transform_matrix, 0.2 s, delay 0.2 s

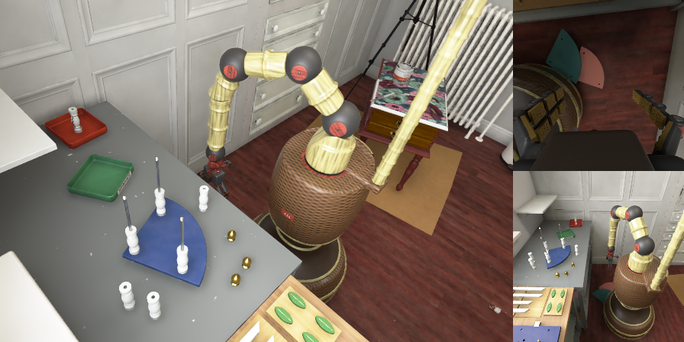R 207 -398 354, 0 0 -100, -4 -100 0, 132. Base. Camera 994 368 1628, -59 -41 -70, -67 73 14
matrix: 0.999 -0.039 -0.004 0.207 -0.039 -0.999 0.003 -0.398 -0.004 -0.002 -1.000 0.354; gripper: 0.132
base: 0.000 0.000 0.000

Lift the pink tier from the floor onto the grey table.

matrix: 0.951 0.308 -0.006 0.184 0.309 -0.951 0.000 -0.397 -0.006 -0.002 -1.000 0.250
